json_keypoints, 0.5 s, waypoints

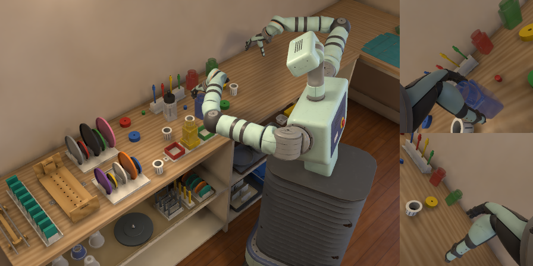R 483 -458 202, 0 1 -100, 99 -14 0, 81, tips 13 -10 103, 18 89 104, 3 90 105. L 602 -92 100, 0 1 -100, -98 21 0, 75, tips 13 4 104, 20 -83 105, 6 -84 105. Base. Camera -126 1331 1361, 34 -65 -68, -89 -46 0
{"right": {"points": [482.9, -458.7, 322.0, 433.2, -451.1, 202.0, 532.9, -464.9, 202.0], "thumb": [12.6, -10.3, 103.3], "index": [17.8, 89.0, 104.3], "middle": [3.4, 89.6, 105.3]}, "left": {"points": [602.3, -92.3, 219.9, 555.7, -81.4, 100.1, 648.4, -101.6, 99.8], "thumb": [13.1, 4.2, 104.1], "index": [19.6, -83.1, 105.3], "middle": [5.7, -83.6, 105.2]}, "base": [0.0, 0.0, 0.000]}

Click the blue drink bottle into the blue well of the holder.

{"right": {"points": [482.8, -458.7, 322.1, 433.0, -451.1, 202.1, 532.7, -464.9, 202.1]}, "left": {"points": [602.2, -92.2, 209.3, 566.8, -83.7, 89.4, 637.4, -99.1, 89.2], "thumb": [12.2, -9.6, 104.2], "index": [19.5, -73.1, 105.3], "middle": [5.6, -73.7, 105.2]}}
